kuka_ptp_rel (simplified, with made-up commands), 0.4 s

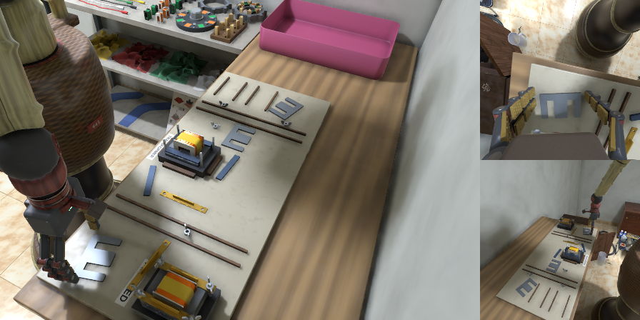R joints 38 26 34 93 0 27 127, 457 -337 38, 0 0 -100, -26 97 0, 106. Torso joints 260. Base. Camera 875 -547 692, -26 64 -72, 91 41 4

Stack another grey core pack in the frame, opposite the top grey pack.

PTP_REL {A1 -0.08, A2 0.58, A3 0.23, A4 -0.32, A5 0.00, A6 -0.51, A7 0.08}
